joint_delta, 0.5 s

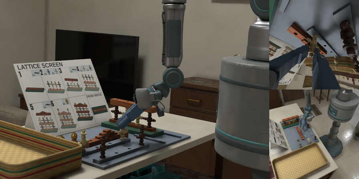R joints 22 70 114 -51 -47 -4, 559 -67 941, 60 36 -72, -52 86 0, 17. Torso joints 471. Base. Camera -258 1245 1329, 50 -85 -17, -86 -51 5

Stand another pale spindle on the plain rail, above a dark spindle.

R484427569565499509483 B500500500
